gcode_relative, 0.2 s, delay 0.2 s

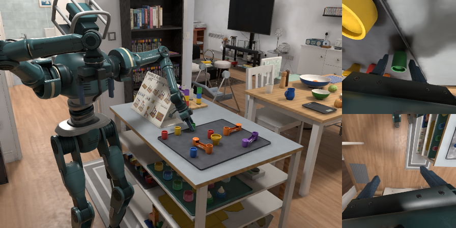R 443 -187 431, 0 0 -100, 0 100 0, 110. L 291 545 33, 39 31 -87, -61 79 1, 56. Base. Camera 1341 -721 779, -65 66 -38, 71 70 1

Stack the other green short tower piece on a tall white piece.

T2 G91 G1 X0.0 Y0.0 Z0.0 A0.0 B0.0 C0.0 S23.8
